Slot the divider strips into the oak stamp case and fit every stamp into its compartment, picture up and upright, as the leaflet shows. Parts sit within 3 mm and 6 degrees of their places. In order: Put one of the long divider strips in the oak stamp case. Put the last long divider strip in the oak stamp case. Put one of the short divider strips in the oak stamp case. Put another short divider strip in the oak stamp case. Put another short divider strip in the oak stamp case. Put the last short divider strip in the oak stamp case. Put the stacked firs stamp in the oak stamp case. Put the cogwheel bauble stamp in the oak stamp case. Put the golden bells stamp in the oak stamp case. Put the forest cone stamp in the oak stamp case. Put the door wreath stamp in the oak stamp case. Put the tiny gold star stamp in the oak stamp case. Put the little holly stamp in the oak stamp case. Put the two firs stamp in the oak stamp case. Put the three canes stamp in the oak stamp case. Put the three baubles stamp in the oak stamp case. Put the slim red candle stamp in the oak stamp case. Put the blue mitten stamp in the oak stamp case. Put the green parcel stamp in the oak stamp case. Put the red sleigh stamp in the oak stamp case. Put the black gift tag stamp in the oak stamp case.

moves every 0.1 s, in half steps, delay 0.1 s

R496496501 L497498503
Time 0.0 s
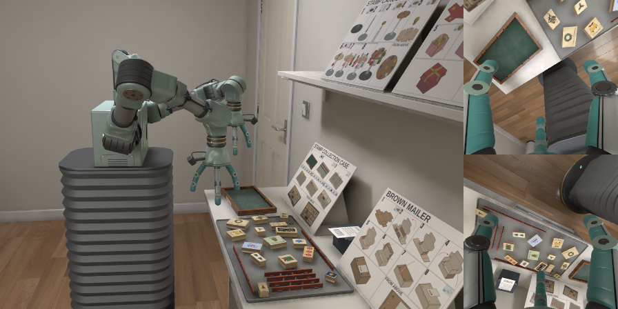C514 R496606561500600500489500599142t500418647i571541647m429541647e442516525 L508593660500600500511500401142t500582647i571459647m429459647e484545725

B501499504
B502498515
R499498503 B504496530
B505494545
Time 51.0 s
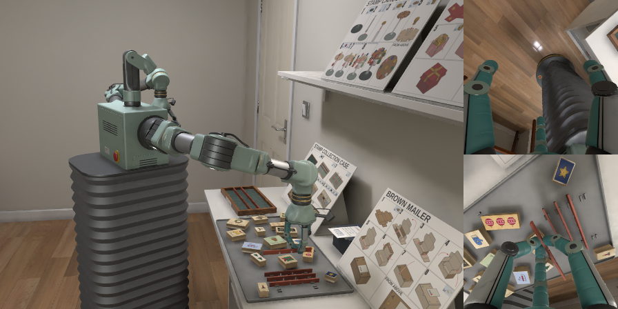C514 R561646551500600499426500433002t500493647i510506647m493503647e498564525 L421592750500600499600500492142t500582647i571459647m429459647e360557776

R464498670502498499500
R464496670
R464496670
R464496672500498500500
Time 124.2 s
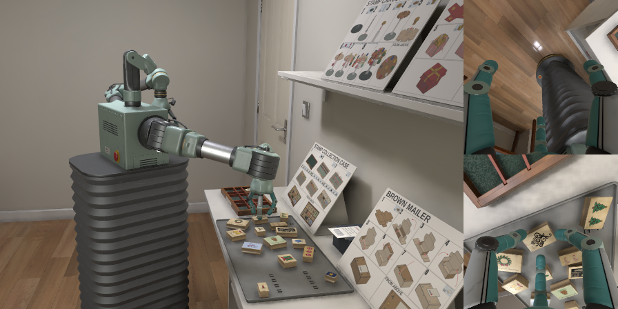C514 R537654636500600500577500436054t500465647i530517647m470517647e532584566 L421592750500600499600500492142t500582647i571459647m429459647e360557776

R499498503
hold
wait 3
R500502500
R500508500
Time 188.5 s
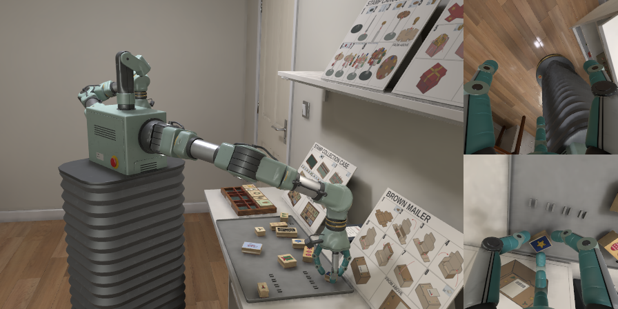C514 R584658530500600500510500599041t500472647i525514647m476514647e518573529 L400592735500600500600500510142t500582647i571459647m429459647e336558750

hold
Rt500506500i496498500m505497500
hold
Rt500506500i496498500m505497500
Rt500506499i496498500m505497499
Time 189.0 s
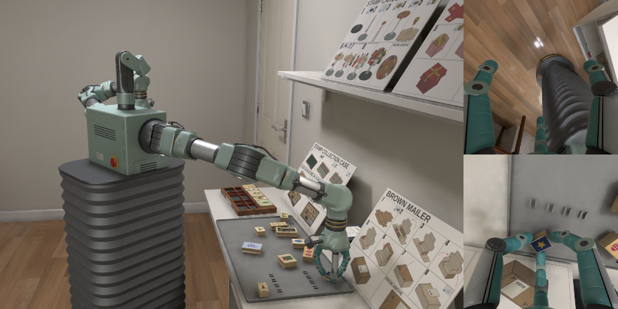C514 R584658530500600500510500599032t500477647i522512647m480512647e518573529 L400592735500600500600500510142t500582647i571459647m429459647e336558750

Rt500501499i496498500m501499499
Rt500503499i498499499m503498498
Rt500506498i494497497m508495497
Rt500507498i494496497m509494497
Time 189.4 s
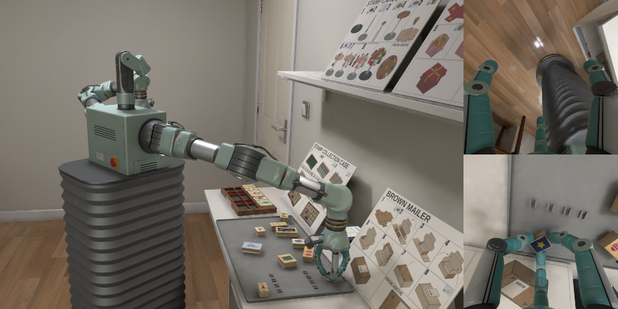C514 R584658530500600500510500599029t500478647i519511647m481512647e518573529 L400592735500600500600500510142t500582647i571459647m429459647e336558750

R496488501m508494497
R496476501i495497498
R494452508
R490428522
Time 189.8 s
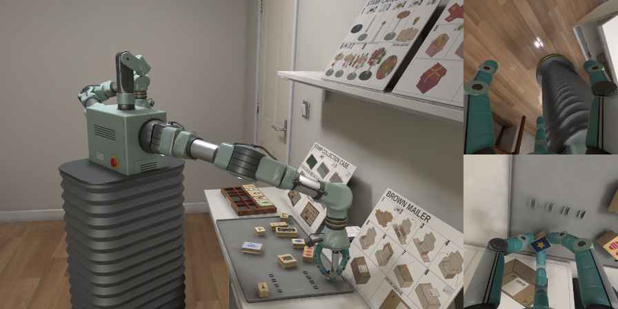C514 R584656530500600500510500599028t500479647i519511646m482512647e518573529 L400592735500600500600500510142t500582647i571459647m429459647e336558750

R478416549
R465416585500498500500e475490475
R452434617500494500500e481494481
R445458640500490500500e493500492
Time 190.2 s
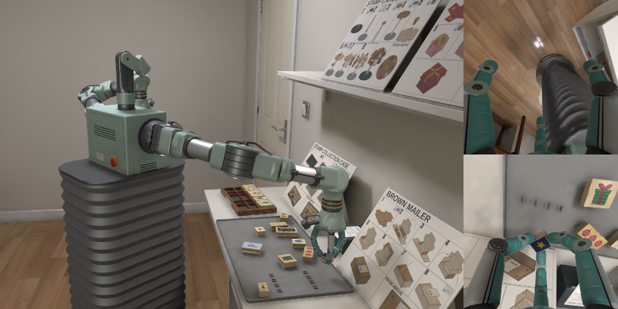C514 R581644539500600500510500600028t500479647i519511646m482512647e514570525 L400592735500600500600500510142t500582647i571459647m429459647e336558750

R443478652500486500500e508502506
R440490657500482500500e520504516
R440496657500480500500m507493496
R438498657501478502500
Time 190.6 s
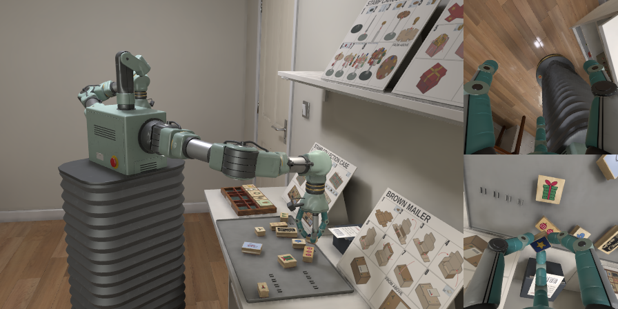C514 R572641563501600499502501600028t500479647i519511646m482512647e513571524 L400592735500600500600500510142t500582647i571459647m429459647e336558750

R438496657501476502500
R438496657503474501500
R438496657502474499500
R438498657502472499500
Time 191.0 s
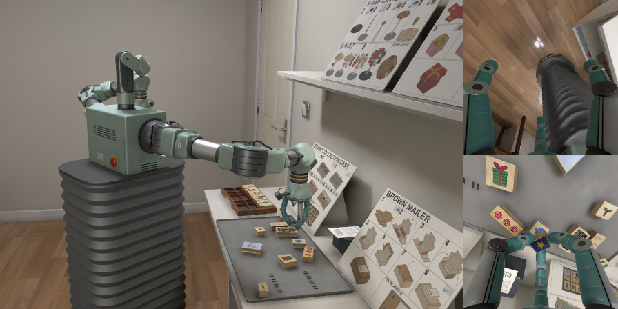C514 R563641588500600500489500599027t500478647i519511646m482511647e520572531 L400592735500600500600500510142t500582647i571459647m429459647e336558750

R438498657500472500500
R438498657501470502500e569514608
R438496657501470502500e567512621
R438496657500470500500e563508627
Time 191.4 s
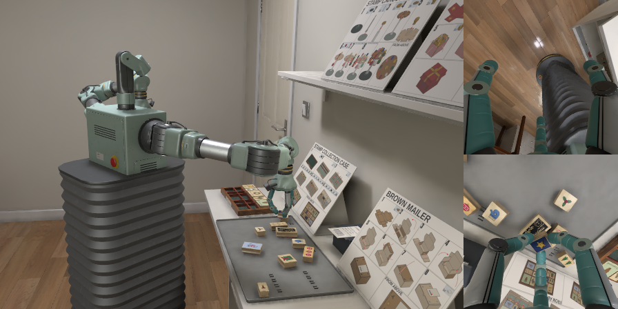C514 R554641613500600500474500596027t500478647i519511646m482511647e530574544 L400592735500600500600500510142t500582647i571459647m429459647e336558750

R440496657500470500500
R440498657500470500500t500507497i495498498m506493497
R440496657502472499500
R440498657502472499500
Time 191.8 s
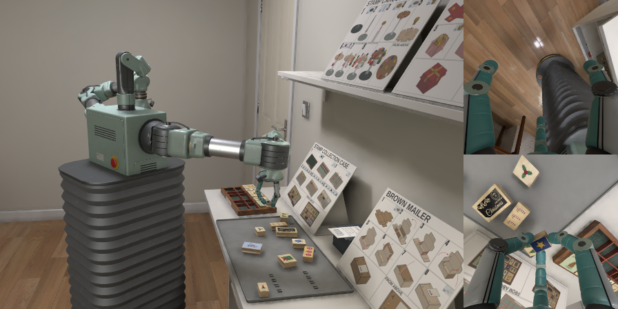C514 R545641638500600499458501591027t500479647i519511646m481511647e540576565 L400592735500600500600500510142t500582647i571459647m429459647e336558750

R440498657502472499500
R438498657500472500500
R438496657500474500500
R438496655500476500500
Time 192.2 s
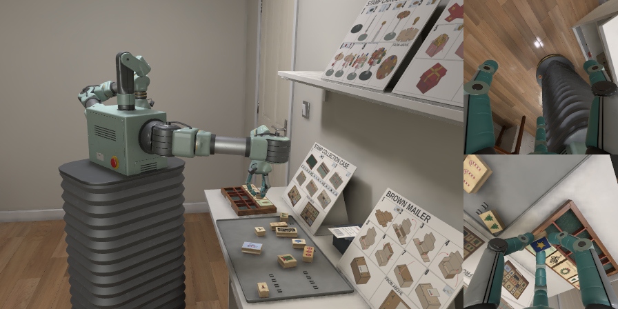C514 R536641663500600499445501583027t500479647i519511646m481511647e544577590 L400592735500600500600500510142t500582647i571459647m429459647e336558750

R440496655502476499500
R440498655503478501500
R442500650503480501500
R447506638502484499500
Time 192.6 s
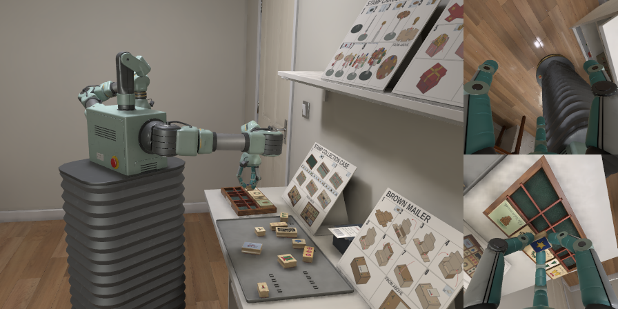C514 R527641688500600499435500576027t500479647i519511646m481511647e541578616 L400592735500600499600500510142t500582647i571459647m429459647e336558750

R453512619502486499500
R462522597502490499500
R473528570502492499500
R484532541
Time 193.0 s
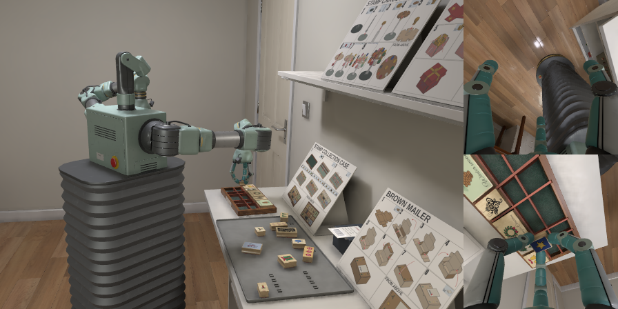C514 R519643708500600499429500571027t500479647i519511646m481511647e532579637 L400593735500600499600500510142t500582647i571459647m429459647e336558750

R492528520
R497522505
R498514501
R499508498i497497498
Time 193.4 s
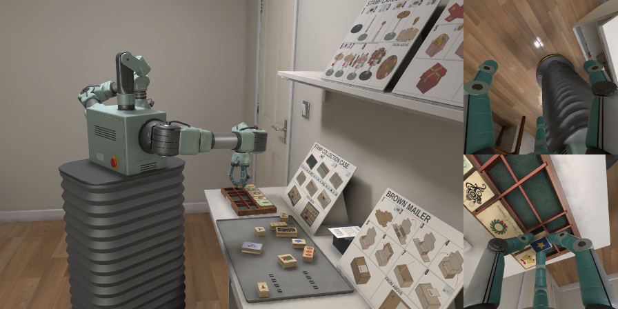C514 R518648712500600500428500569027t500479647i519511646m481511647e529582642 L400592735500600499600500510142t500582647i571459647m429459647e336558750

R499504498
R499502498
hold
hold
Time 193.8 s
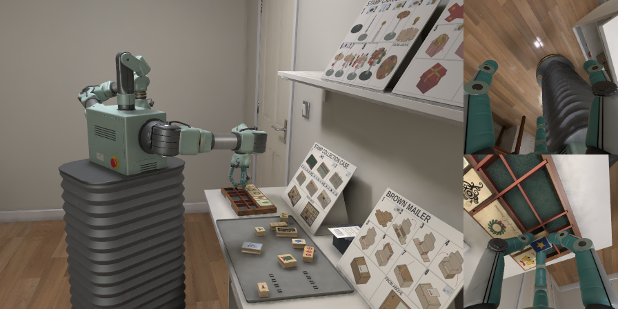C514 R518649712500600500428500569028t500479647i519511646m481511647e528583642 L400593735500600499600500510142t500582647i571459647m429459647e336558750

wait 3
R500498494
R502498493
Ri497498499m507493496
hold
hold
